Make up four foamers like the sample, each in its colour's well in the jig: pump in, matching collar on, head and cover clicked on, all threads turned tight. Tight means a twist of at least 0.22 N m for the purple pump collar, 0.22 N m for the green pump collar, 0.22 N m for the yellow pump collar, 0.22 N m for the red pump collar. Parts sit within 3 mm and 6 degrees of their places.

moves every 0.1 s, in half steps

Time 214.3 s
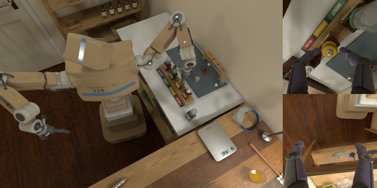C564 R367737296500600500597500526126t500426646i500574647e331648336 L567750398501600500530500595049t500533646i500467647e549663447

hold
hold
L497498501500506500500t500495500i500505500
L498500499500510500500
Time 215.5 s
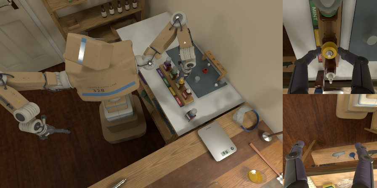C564 R367737296500600500597500526126t500426646i500574647e331648336 L567751398500600500592500539033t500525645i500475646e550663446

L498498504500568500500i500542478
L498498504500552500500
L498496504500544500500
L499496502500542500500
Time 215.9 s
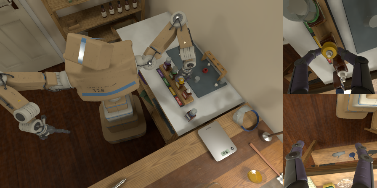C564 R367737296500600500597500526126t500426646i500574647e331648336 L567751398500600500600500502033t500524645i500475646e550663446

L499498502498542499500
L499498502499542497500
L499496502501542498500
L499496502500542500500
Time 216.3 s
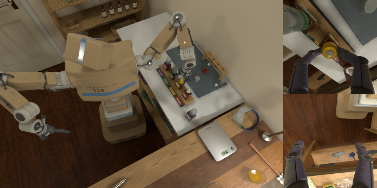C564 R367737296500600500597500526126t500426646i500574647e331648336 L567751398500600500596500472033t500524645i500475646e550663447

L499498502500542500500
L499498502500544500500
L499498502501544498500
L499498502500542500500
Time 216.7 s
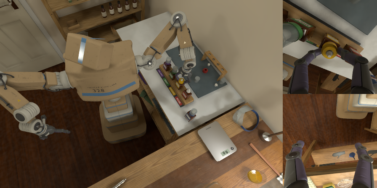C564 R367737296500600500597500526126t500426646i500574647e331648336 L567751398500600500583500444033t500524645i500475646e550663446

L499498502500542500500
L499498502500498500500
hold
hold
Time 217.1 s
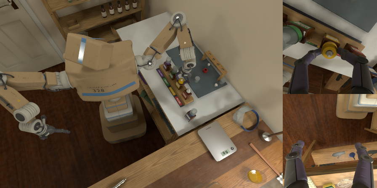C564 R367737296500600500597500526126t500426646i500574647e331648336 L567751398500600500581500442033t500524645i500475646e550663446

hold
hold
L499496502500512500500
L499496502500524500500t500470487i500544477
L497498501500526500500
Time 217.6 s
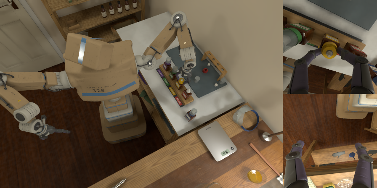C564 R367737296500600500597500526126t500426646i500574647e331648336 L567751398500600501576501435033t500524645i500475646e550663446

L497498501498522499500
L499498502498514499500
Lt500470486i500545476
hold
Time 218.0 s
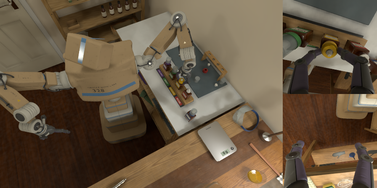C564 R367737296500600500597500526126t500426646i500574647e331648336 L567751398500600500570500428032t500524645i500475646e550663446

hold
L499498502500508500500t500467484i500547472
L499498502500514500500i500548471
L501498503501514498500
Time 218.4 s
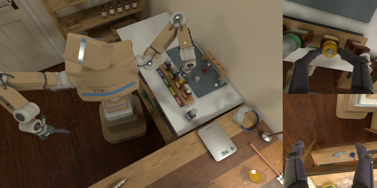C564 R367737296500600500597500526126t500426646i500574647e331648336 L567751398500600500566500425032t500524645i500476646e550663446

L501498503501512498500t500467483
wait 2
Lt500474489i500538481
L500500504t500491497i500514496
L500498504t500501500i500499500
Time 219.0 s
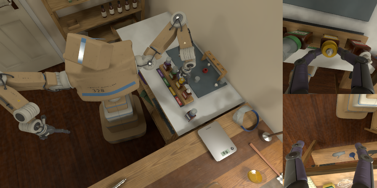C564 R367737296500600500597500526126t500426646i500574647e331648336 L567751398500600501563500422032t500524645i500475646e550663446

L498496504t500503500i500497500
L499494502t500504500i500496500
L501492503t500513500i500487500
L504480505t500513501
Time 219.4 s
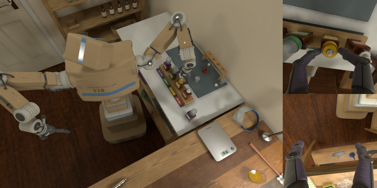C564 R367737296500600500597500526126t500426646i500574647e331648336 L567750398500600501563500422044t500531645i500470646e550662446

L511470510500498500500t500508501i500492501
L533480527498480499500
L557500541498458499500
L567514549500432500500
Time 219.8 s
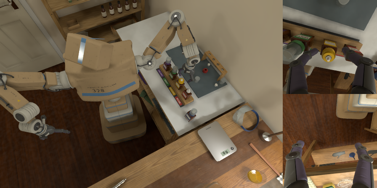C564 R366737296500600500597500526126t500426646i500574647e331648336 L574747403500600500573500432061t500539646i500462647e547662448

L569518550500410500500
L565520548500400500500
L562522546501400498500
L562522546501398498500e520512488
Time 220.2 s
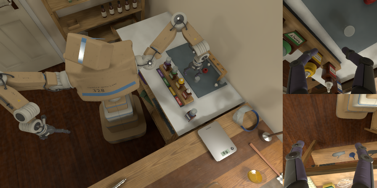C564 R367737296500600500597500526126t500426646i500574647e331648336 L588752412500600500600500491061t500539646i500462647e550665448

L563522544501398498500e522512484
L563522544501400498500
L564524545501398498500
L562522546501400498500
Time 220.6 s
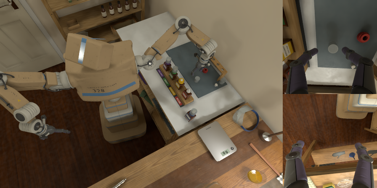C564 R367737296500600500597500526126t500426646i500574647e331648336 L602757421499600500580501560061t500539646i500462647e556670445

L562524546501398498500e533524476
L561524543501400498500
L563524544501400498500
L563528544501406498500
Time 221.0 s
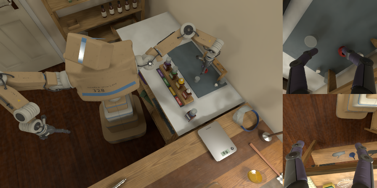C564 R367737296500600500597500526126t500426646i500574647e331648336 L615763430500600499520501598061t500539646i500462647e563676439

L564532545501414498500
L553534537501444498500
L538534527501474498500
L519520515501492498500
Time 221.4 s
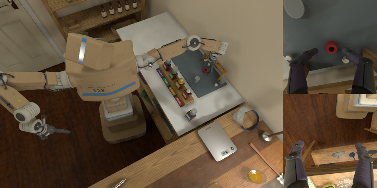C564 R367737296500600500597500526126t500426646i500574647e331648336 L626770438500600500477500597061t500539646i500462647e572689428

hold
hold
hold
hold
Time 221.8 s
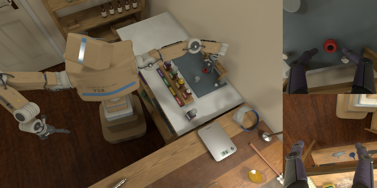C564 R367737296500600500597500526126t500426646i500574647e331648336 L627771439500600500476500597061t500539646i500462647e573690427

hold
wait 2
L495496502
hold
hold
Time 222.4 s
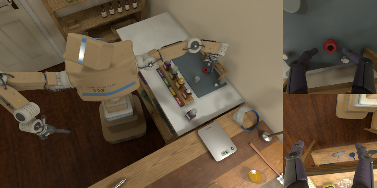C564 R367737296500600500597500526126t500426646i500574647e331648336 L627771439500600500476500597061t500539646i500462647e573690427

hold
L497512501t500495500i500505500
L497524501
L496528503t500495500i500505500
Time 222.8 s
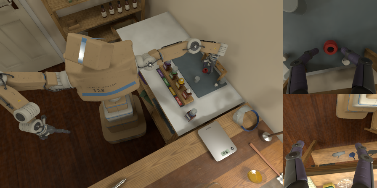C564 R367737296500600500597500526126t500426646i500574647e331648336 L627774438500600500476500597054t500535646i500465647e573692427

L496522503t500495500i500505500
L497512501t500495500i500506500
Lt500495500i500506500
Lt500495500i500506500
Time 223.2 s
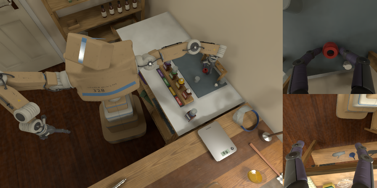C564 R367737296500600500597500526126t500426646i500574647e331648336 L627778439500600500476500597042t500530646i500471647e573694428

Lt500495500i500506500
Lt500495500i500506500
L497494501t500497499i500505498
L495478497t500493498i500512496
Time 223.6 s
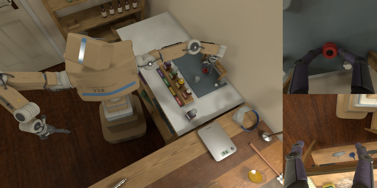C564 R367737296500600500597500526126t500426646i500574647e331648336 L627777438500600500476500597036t500527646i500474647e573694428

L489460492t500488496i500519493
L471444469500496500500t500486495i500520493e476440533
L452438445500492500500e462424546
L438436429500486500500t500486496e458424541
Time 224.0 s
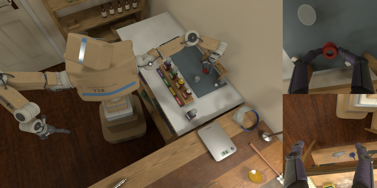C564 R367737296500600500597500526126t500426646i500574647e331648336 L621766431501600501473500596034t500526646i500475646e568683434

L431436421499480502500i500520494e462432525
L429438415497476501500e464436513
L427440414497476501500e467438503
L427442414497476501500e471446494
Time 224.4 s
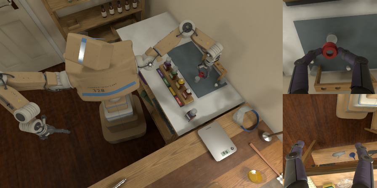C564 R367737296500600500597500525126t500426646i500574647e331648336 L606754413501600501457500590034t500525646i500475646e560669438

L427444414498476504500e476450485
L429444415498476504500e482460482
L427444414498476504500e485464481
L427446412497476501500e483460473
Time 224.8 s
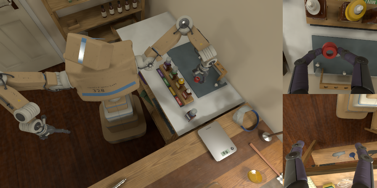C564 R367737296500600500597500525126t500426646i500574647e331647336 L592743395501600501443500582034t500525646i500475646e556660435

L427452414496476503500e488466467
L430466418498482504500
L440484430498488504500
L458506451
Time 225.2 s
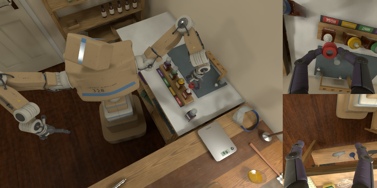C564 R367737296500600500597500526126t500426646i500574647e331648336 L579737380501600501434500575034t500525646i500475646e555654428

L477522475
L491520491
hold
hold
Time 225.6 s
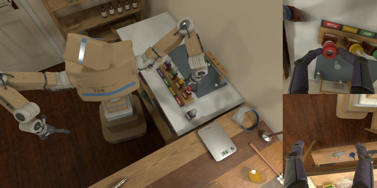C564 R367737296500600500597500526126t500426646i500574647e331648336 L577741377500600500434500575034t500525646i500475646e557656427

hold
L500506500t500483494i500525491
L501516498i500526490
L500522500502500501500t500482494
L499526502
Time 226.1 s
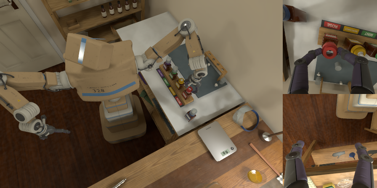C564 R367737296500600500597500526126t500426646i500574647e331648336 L578744377500600501434499575034t500525646i500475646e559658426

L499524502
L496520503
L497514501
L499510502498502499500
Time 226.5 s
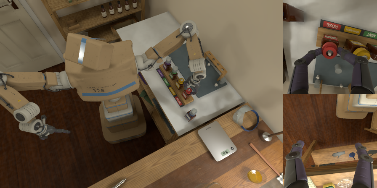C564 R367737296500600500597500526126t500426646i500574647e331648336 L578749377499600501434499575034t500525646i500475646e561661425

L499504502498512499500
L498500504500528500500
L499500502500562500500
L499500502500594500500
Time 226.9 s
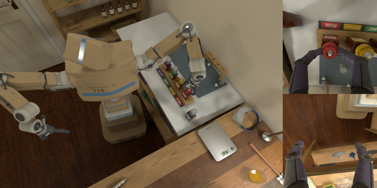C564 R367737296500600500597500526126t500426646i500574647e331648336 L578749377500600501451499587033t500525646i500475646e561660425

L499500502500614500500e491484491
L499500502501620498500
L499500502501616498500
L499500502500616500500
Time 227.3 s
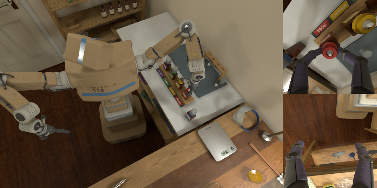C564 R367737296500600500597500526126t500426646i500574647e331648336 L578750377501600501530499595033t500525646i500475646e559657424

L499502502500618500500
L499500502500618500500
L499500502500618500500
L499502502500618500500e491486491
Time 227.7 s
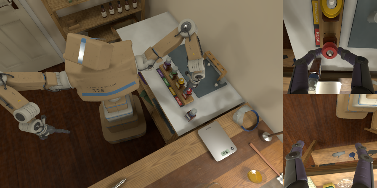C564 R367737296500600500597500526126t500426646i500574647e331648336 L578750377501600500591499542033t500525646i500475646e558656424

L499500502500618500500
L499500502500618500500
L499502502500618500500
L499500502498616499500e505506503
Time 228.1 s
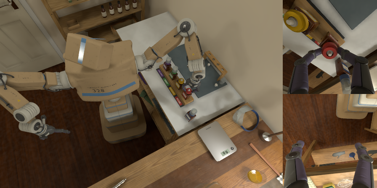C564 R367737296500600500597500526126t500426646i500574647e331648336 L578750377501600499592499462033t500525646i500475646e556653422

L499500502498618499500
L500500500498618499500
L497500501501618498500
L497500501501616498500e505506498
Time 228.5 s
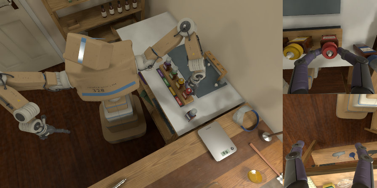C564 R367737296500600500597500526126t500426646i500574647e331647336 L578750377500600499534499406033t500525646i500475646e556653422

L497500501500618500500
L499500502500616500500
L499500502500618500500
L497500501498618499500e506508501
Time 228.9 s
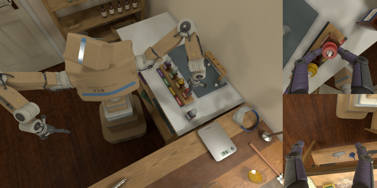C564 R367737296500600500597500526126t500426646i500574647e331647336 L578750377500600499454499411033t500525646i500475646e556652422

L497500501498618499500
L499500502500618500500
L499500502500616500500
L497500501500610500500
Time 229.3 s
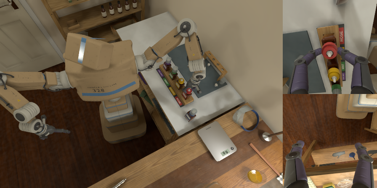C564 R367737296500600500597500526126t500426646i500574647e331647336 L578750377499600500403499474033t500525646i500475646e556652421

L497500501500572500500e492488485
hold
hold
hold
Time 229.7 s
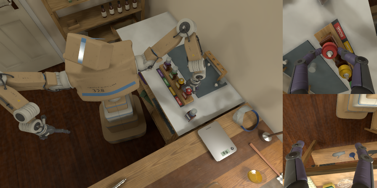C564 R367737296500600500597500526126t500426646i500574647e331647336 L578750377499600500400499505033t500525646i500475646e554650419

L499500502500498500500t500491498i500513497
L499498502500488500500t500499500i500501500
L499496502500452500500t500502500i500498500
L499494502498412499500t500504500i500496500e513520518
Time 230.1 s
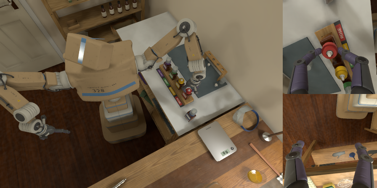C564 R367737296500600500597500526126t500426646i500574647e331647336 L578750377499600500401499483038t500527646i500473646e555651420

L501494503499388497500t500506500i500495500
L499494502500380500500t500506500i500494500
L497496501500382500500t500503500i500497500
L497498501500380500500
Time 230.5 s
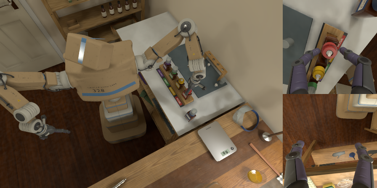C564 R367737296500600500597500526126t500426646i500574647e331647336 L578749377500600499448500415048t500533646i500468646e557654423

L498498504500380500500
L498496504500382500500
L498496504500378500500
L497498501500378500500
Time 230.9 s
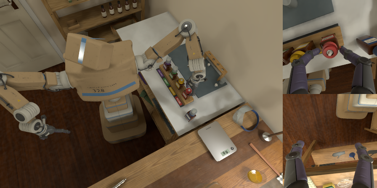C564 R367737296500600500597500526126t500426646i500574647e331647336 L578749377500600499530499404048t500533646i500468646e559657425

L497498501500380500500
L497498501500378500500
L499496502500380500500e505506498
L497498501499378502500
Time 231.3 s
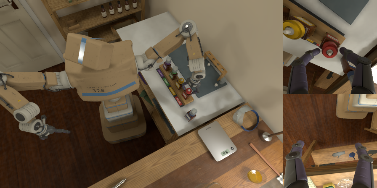C564 R367737296500600500597500526126t500426646i500574647e331647336 L578749377500600500592499460048t500533646i500468646e560660426

L497498501499380502500
L497498501500378500500
L499496502502380501500
L499496502500380500500
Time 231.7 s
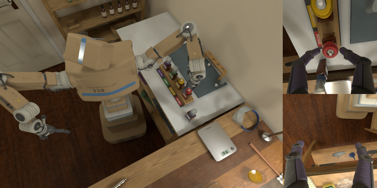C564 R367737296500600500597500526126t500426646i500574647e331647336 L578749377500600500590500544048t500533646i500468646e562662426

L499498502500380500500e501500498
L497498501500380500500
L499498502500382500500e493488492
L499496502500382500500
